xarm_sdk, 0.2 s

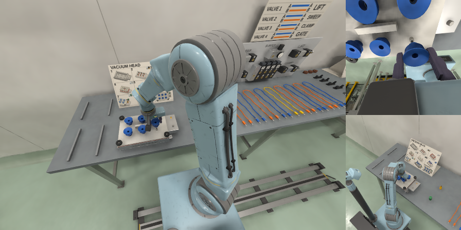R 409 202 131, 0 0 -100, 12 -99 0, 45. Base. Camera 17 168 624, 65 -14 -75, -21 -98 0
arm.set_servo_cartesian([409.4, 202.2, 131.3, 180.0, 0.0, 6.8])
arm.set_gripper_position(532)
base.move(0.0, 0.0, 0.0)

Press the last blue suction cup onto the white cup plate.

arm.set_servo_cartesian([409.3, 202.2, 129.3, 179.9, 0.0, 6.3])
arm.set_gripper_position(419)
base.move(0.0, 0.2, 0.0)
